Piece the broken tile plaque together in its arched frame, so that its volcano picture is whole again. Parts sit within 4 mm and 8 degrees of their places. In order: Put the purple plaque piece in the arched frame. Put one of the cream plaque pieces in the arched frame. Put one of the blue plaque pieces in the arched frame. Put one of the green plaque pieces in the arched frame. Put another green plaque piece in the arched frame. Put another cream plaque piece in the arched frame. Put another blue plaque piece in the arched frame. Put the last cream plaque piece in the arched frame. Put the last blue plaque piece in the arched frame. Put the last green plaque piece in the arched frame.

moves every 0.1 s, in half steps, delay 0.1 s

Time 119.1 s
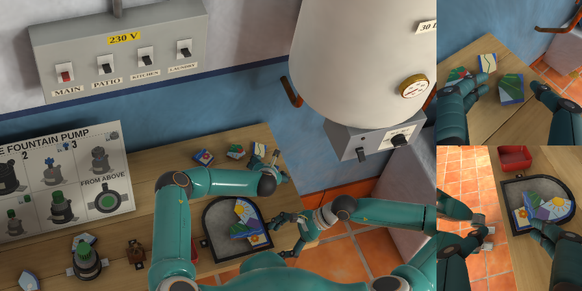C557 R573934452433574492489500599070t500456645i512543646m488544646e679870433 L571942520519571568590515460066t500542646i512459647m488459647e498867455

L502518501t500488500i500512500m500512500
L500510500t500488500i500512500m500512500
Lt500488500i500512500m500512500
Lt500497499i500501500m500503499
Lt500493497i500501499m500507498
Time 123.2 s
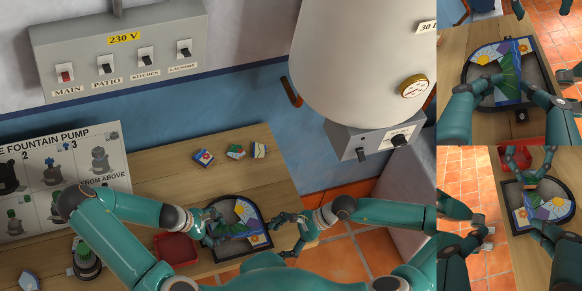C557 R573934452433574492488500599070t500456645i512543646m488544646e679870433 L531940465567571522514517402034t500527645i512483644m488468647e443847431

L501510503
L500510500
L501508498
L500506500
L502506501
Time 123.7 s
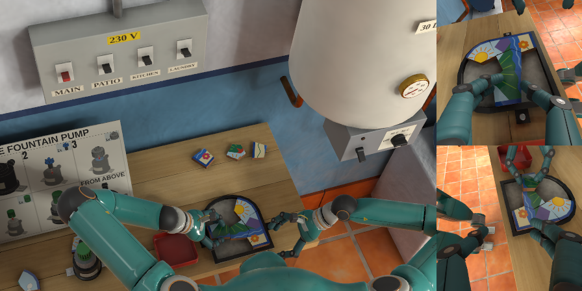C557 R573934452433574492489500599070t500456645i512543646m488544646e679870433 L531943466567571522514517402034t500527645i512483644m488468647e443850431

L502506501
L500508500
L500510500
L500508500
hold
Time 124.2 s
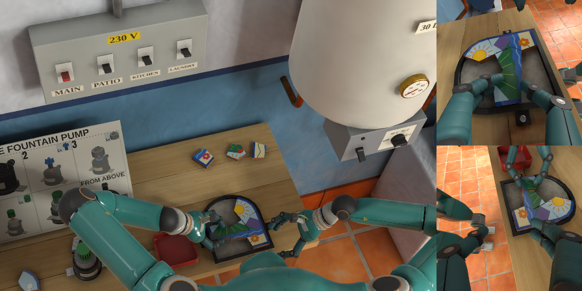C557 R573934452433574492488500599070t500456645i512543646m488544646e679870433 L532945466567571522514517402034t500527645i512483644m488468647e443852432

L500502500
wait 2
L500502500t500493499m500513497
L500504500t500498500m500504500
Lt500501500i500499500m500499500
L500500500t500502500i500497500m500498500
L500488500t500504500i500496500m500497500
L501474503t500505500i500494501m500496500
L499462513501488503500t500513500i500481502m500488500
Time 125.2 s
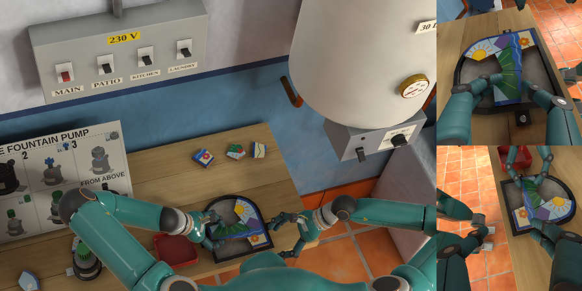C557 R573934452433574492488500599070t500456645i512543646m488544646e679870433 L532945466567571522514517402039t500529645i512481644m488465647e443851432

L496458526498474503500t500515500i500477502m500487499
L494462541497462505500m500492499
L492472554496450507500i500489500m500498499
L491482560496444507500i500495500m500501500
L492486563496440507500
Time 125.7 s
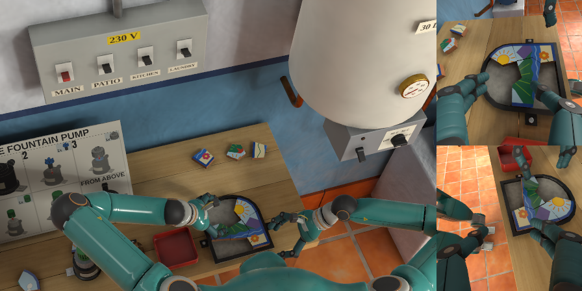C557 R573934452433574492488500599070t500456645i512543646m488544646e679870433 L530935475556574537540516410072t500545645i512458646m488454646e440852428

L492490563494440506500
L492494563494442506500
L493496561495442504500
L493498561493442503500
L492500563493442503500
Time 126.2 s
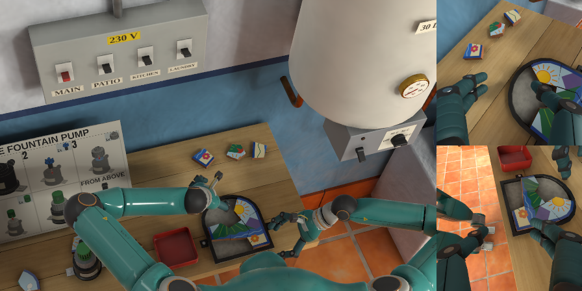C557 R573934452433574492489500599070t500456645i512543646m488544646e679870433 L527932492525579556581514444073t500546645i512456646m488455647e447861434

L493500564493442503500
L495502565492442502500e568508542
L493502564490442501500
L493504564493442500500
L492508566494442499500
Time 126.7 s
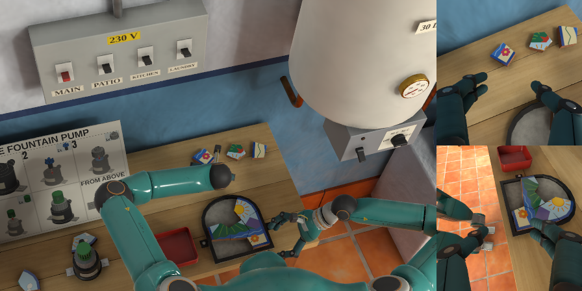C557 R573934452433574493488500599070t500456645i512543646m488544646e679870433 L524933510493584554599512495073t500546645i512456646m488455647e464865446

L492510566492442497500
L492510566493442496500
L493516557495450497500
L493522545497460498500
L495526527498476499500
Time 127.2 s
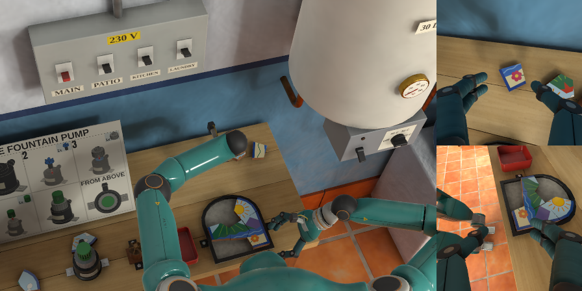C557 R573934452433574492489500599070t500456645i512543646m488544646e679870433 L521936527470588537588510546073t500546645i512456646m488455647e487870453

L496524514500488500500
L497516505
hold
hold
hold
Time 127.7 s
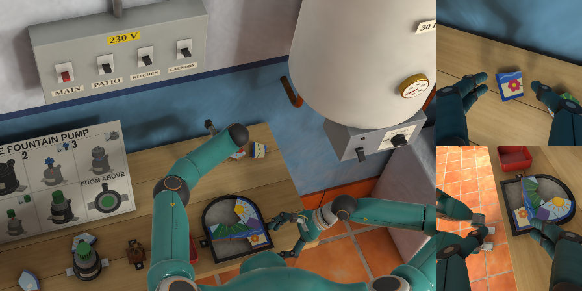C557 R573934452433574492488500599070t500456645i512543646m488544646e679870433 L520940531466588533582510556073t500546645i512456646m488455647e496872453

hold
L501512503t500491500i500509500m500509500
L500524504500498500500t500487500i500512500m500512500
L499526502t500488500i500512500m500512500
L500520500t500488500i500512500m500512500
Lt500489500i500512500m500512500
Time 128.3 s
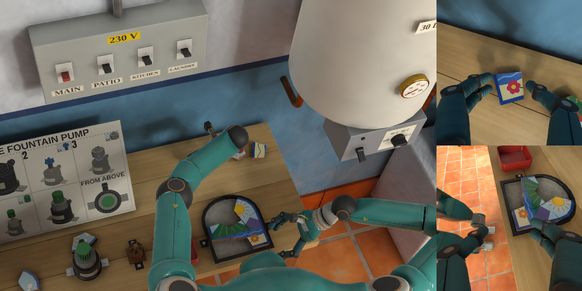C557 R573934452433574492489500599070t500456645i512543646m488544646e679870433 L520944532466588532581510557053t500535645i512465647m488465647e499874453

Lt500489500i500511500m500512500
L500502500t500497499i500503499m500502499
Lt500494498i500505498m500503498
Lt500493498i500506498
Lt500489497i500510498m500508498
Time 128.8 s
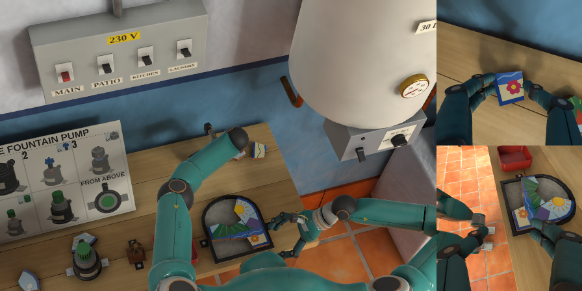C557 R573934452433574492489500599070t500456645i512543646m488544646e679870433 L520945532466588533581510557044t500531646i512469647m488470647e499875453

Lt500488497i500511498m500509498
hold
Lt500487497i500513497m500510498
hold
L500498500t500485496i500514497m500512498
L500490500501500498500
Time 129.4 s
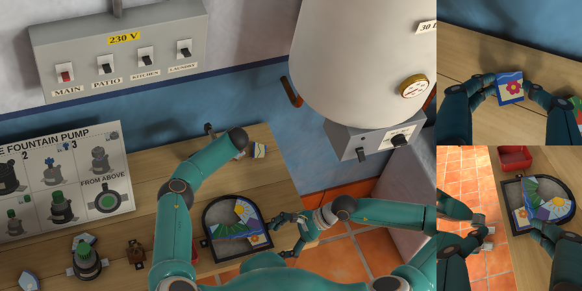C557 R573934452433574492488500599070t500456645i512543646m488544646e679870433 L520945532466588533581511557043t500530645i512469647m488470646e499875453

L501480498
L503470480500504500500i500509499m500514497
L508464456500512500500i500498501m500518496
L512468427500518500500
L514478405500522500500
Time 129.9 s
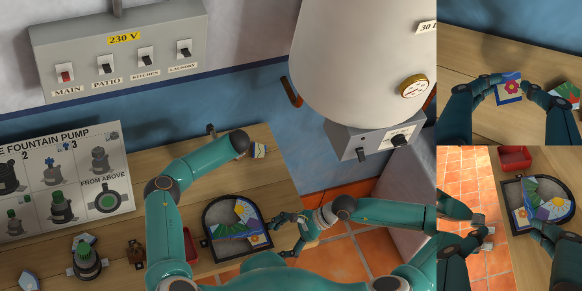C557 R573934452433574492488500599070t500456645i512543646m488544646e679870433 L522938525468588535585510552036t500527645i512480645m488468647e491872453

L516488395500524500500
L520492388500526500500
L521496386498526499500
L519498385497526501500
L519500385497526501500
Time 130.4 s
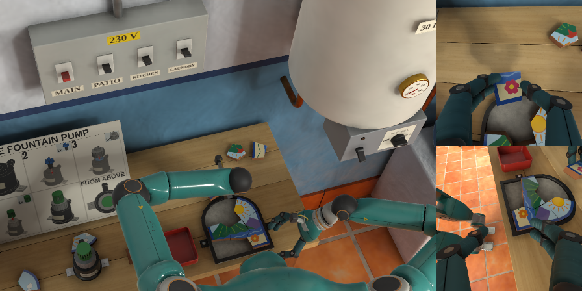C557 R573934452433574492488500599070t500456645i512543646m488544646e679870433 L528936495478588542595509530037t500527645i512478645m488468647e472869449

L520502388500526500500
L520504388500524500500
L521504390497524501500
L518506403497522501500
L513510421500518500500
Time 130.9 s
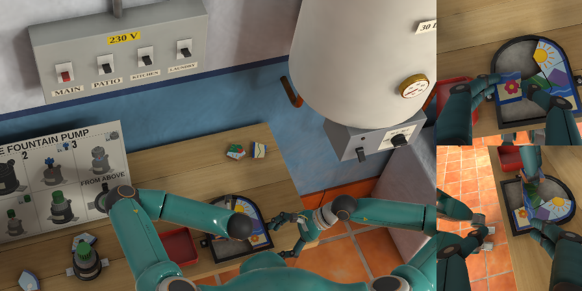C557 R573934452433574492489500599070t500456645i512543646m488544646e679870433 L534937464488588546599510506037t500527645i512478645m488468647e467872446

L510514450500512500500
L506514475497506501500
L502510489
hold
L500500500500500500500
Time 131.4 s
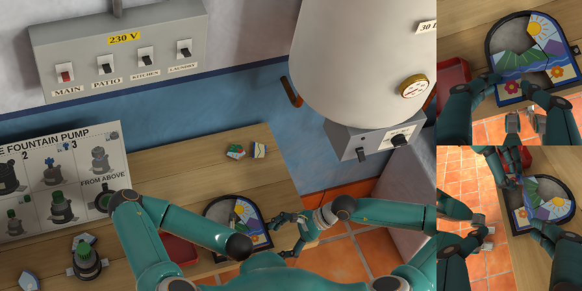C557 R573934452433574492488500599070t500456645i512543646m488544646e679870433 L536940455492588546599510498037t500527645i512478645m488468647e469876446

hold
hold
Li500499501m500519495
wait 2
Le498512496
Le491536485
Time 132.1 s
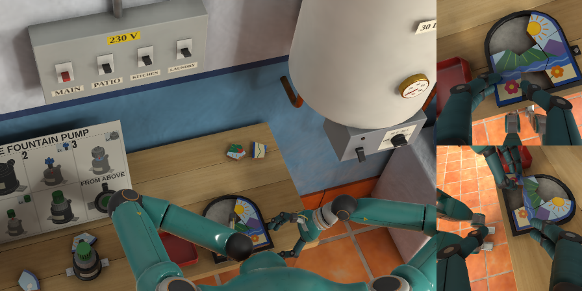C557 R573934452433574492488500599070t500456645i512543646m488544646e679870433 L536940455492588546599510498037t500527645i512478646m488468647e469876446

Le488554474
Le490558470
L499500502e492558467
Le495558466
L500500500502498501500e502548473
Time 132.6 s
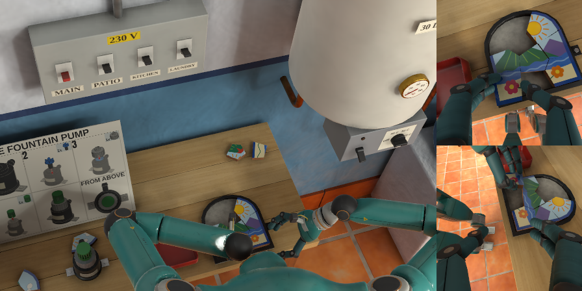C557 R573934452433574492489500599070t500456645i512543646m488544646e679870433 L536940455492588546599510498037t500527645i512478646m488468647e466890439

L504502498507496504500e516526493
L506500499509494505500
L506504499e516492512
L502510501e506486513
L500510500e502486508
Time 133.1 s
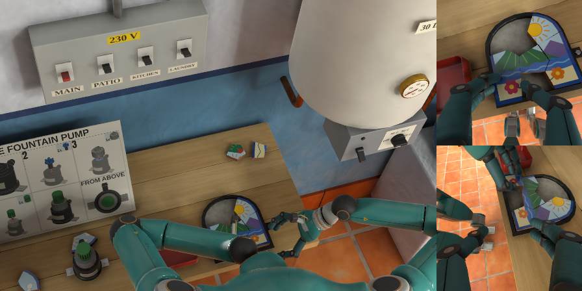C557 R573934452433574492489500599070t500456645i512543646m488544646e679870433 L536941454488586549599513502037t500527645i512478646m488468647e469896437

L498510499e500488507
L500508500e502486508
L500510500e502488508
L501504503e504486509
L499504502e504484509
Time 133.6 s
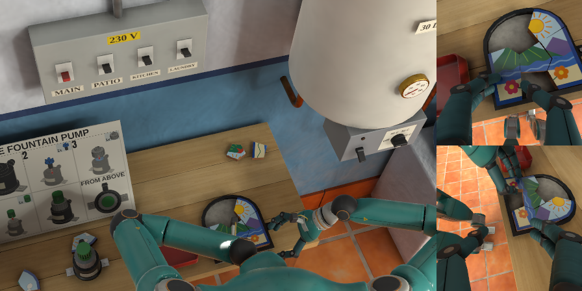C557 R573934452433574492489500599070t500456645i512543646m488544646e679870433 L536943455488586549599513502037t500527645i512478646m488468647e470892439

L500506500e505486508
L500506500e505486508
Le505486508
L498502499
Li500499500m500517495
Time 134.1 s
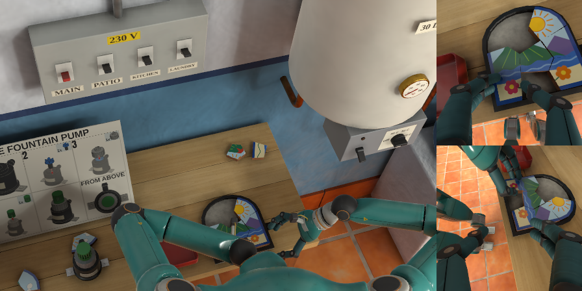C557 R573934452433574492488500599070t500456645i512543646m488544646e679870433 L536945455488586549599513502037t500527645i512478646m488468647e470888442

Lm500516495e502494504
hold
Lt500489497i500499501m500519495
L500500500
hold
